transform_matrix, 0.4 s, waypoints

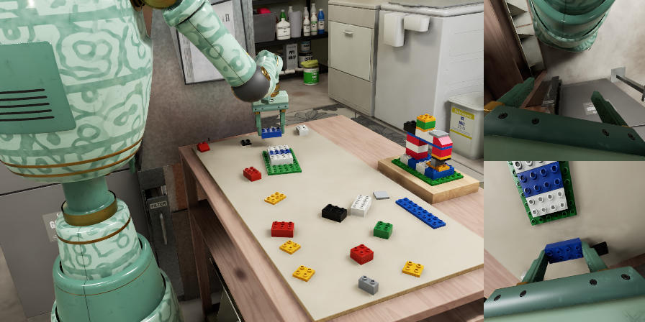R 435 -430 816, 1 0 -100, -14 99 0, 62. L 245 32 789, 0 0 -100, 0 100 0, 110. Base. Camera -903 -473 1321, 91 10 -41, 7 -99 -8
right matrix: -0.990 -0.140 0.015 0.435 -0.140 0.990 0.000 -0.430 -0.015 -0.002 -1.000 0.816; gripper: 0.062
left matrix: -1.000 0.000 -0.002 0.245 0.000 1.000 0.000 0.032 0.002 0.000 -1.000 0.789; gripper: 0.110
base: 0.000 0.000 0.000

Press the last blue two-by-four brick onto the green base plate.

right matrix: -0.990 -0.140 0.007 0.297 -0.139 0.990 0.005 -0.457 -0.007 0.004 -1.000 0.864; gripper: 0.052
left matrix: -1.000 0.000 0.000 0.244 0.000 1.000 0.000 0.032 0.000 0.000 -1.000 0.789
